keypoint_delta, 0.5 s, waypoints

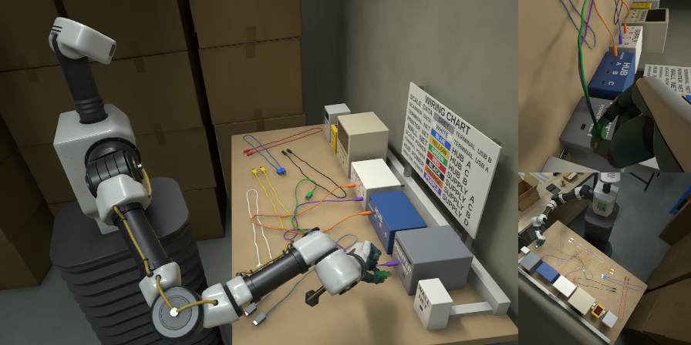R 219 708 605, 72 69 6, -9 0 100, 4, tips 15 33 124, 16 59 125, 7 45 63, -10 43 56, -22 42 51. Base. Camera 1658, -6 53 84, 99 10 0

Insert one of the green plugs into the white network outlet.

R500500501500500505501500496t501513496i502486495m500500500r500500500l500500500 B496464490
